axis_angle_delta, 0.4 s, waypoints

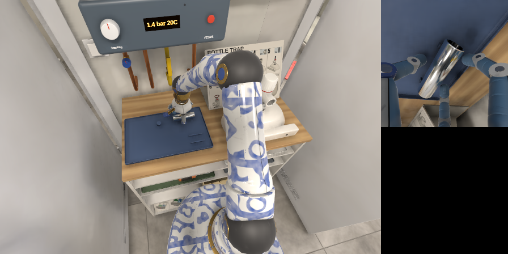R 610 101 33, 26 1 -96, 96 7 26, 64, tips 0 -40 146, 34 20 147, -35 20 147. Base. Camera 14 141 713, 60 -9 -80, -14 -99 0

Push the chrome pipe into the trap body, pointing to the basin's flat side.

gripper: 4.5; thumb: 0.0 0.7 0.0; index: -0.6 -0.3 -0.1; middle: 0.6 -0.3 -0.1
base: 0.0 0.0 0.0
